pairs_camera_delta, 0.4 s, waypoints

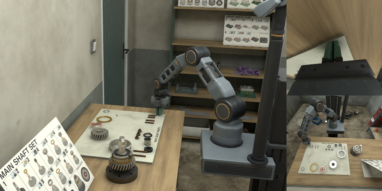R 97 105 2000, -2 94 34, 90 16 -39, 5. Base. Camera 793, 2 -94 -34

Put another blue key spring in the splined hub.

position x=-2 y=-38 z=-24 rotation rx=+0.0 ry=+0.1 rz=+0.0 grip=-4 | base forward=+0 left=+0 turn_left=+0.0
